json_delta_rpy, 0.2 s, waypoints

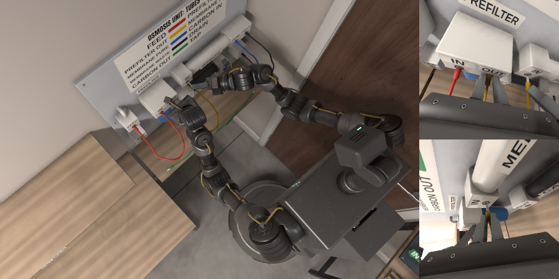R 680 60 1215, 64 64 -43, 3 -58 -82, 9. L 671 176 1220, 70 -7 -71, 7 -98 16, 17. Base. Camera 194 398 2321, 23 -20 -95, -64 -77 1

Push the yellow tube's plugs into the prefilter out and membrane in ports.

{"right": {"position": {"x": 5.3, "y": 0.1, "z": -0.3}, "rotation": {"roll": 0.0, "pitch": 0.0, "yaw": -0.1}, "grip": 0.00}, "left": {"position": {"x": -0.8, "y": 0.0, "z": -1.1}, "rotation": {"roll": 0.0, "pitch": 0.0, "yaw": 0.2}, "grip": 0.21}}
